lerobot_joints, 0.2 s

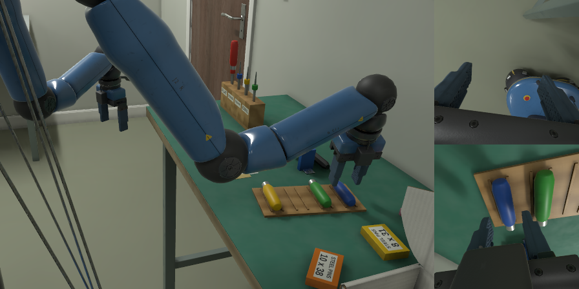R joints 27 26 88 15 -110 105, 559 -400 874, 17 19 -97, -81 59 -2, 44. L joints 23 9 96 1 -103 159, 469 376 776, 4 0 -100, 2 -100 0, 94. Torso joints 640. Base. Camera -262 -765 1347, 66 61 -43, 70 -72 5
{"right_j1.pos": 27.2, "right_j2.pos": 25.9, "right_j3.pos": 88.3, "right_j4.pos": 15.0, "right_j5.pos": -109.8, "right_j6.pos": 104.6, "right_grip.pos": 46, "left_j1.pos": 22.9, "left_j2.pos": 9.4, "left_j3.pos": 95.7, "left_j4.pos": 0.9, "left_j5.pos": -102.9, "left_j6.pos": 158.6, "left_grip.pos": 100, "t1.pos": 640.3, "forward.pos": 0.0, "left.pos": 0.0, "turn_left.pos": 0.0}

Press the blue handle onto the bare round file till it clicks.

{"right_j1.pos": 27.0, "right_j2.pos": 25.8, "right_j3.pos": 85.0, "right_j4.pos": 14.4, "right_j5.pos": -107.8, "right_j6.pos": 103.7, "right_grip.pos": 46, "left_j1.pos": 22.9, "left_j2.pos": 9.4, "left_j3.pos": 95.7, "left_j4.pos": 0.9, "left_j5.pos": -102.8, "left_j6.pos": 158.6, "left_grip.pos": 100, "t1.pos": 640.3, "forward.pos": 0.0, "left.pos": -0.1, "turn_left.pos": 0.0}
